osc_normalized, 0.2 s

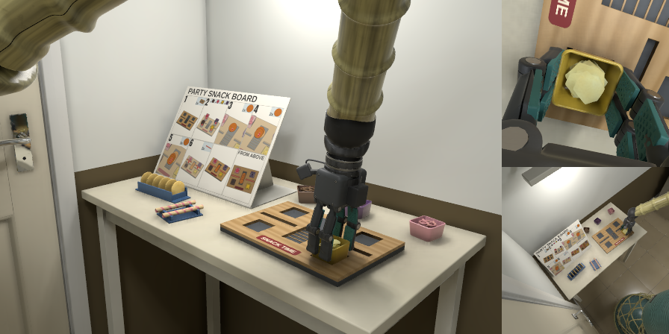R 675 -374 47, 1 11 -99, 99 -13 0, 55. Base. Camera -21 -773 417, 73 63 -27, 65 -76 0

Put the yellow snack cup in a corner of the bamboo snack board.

[0.001, 0.002, -0.003, 0.000, 0.000, 0.000, 0.11, 0.000, 0.000, 0.000]
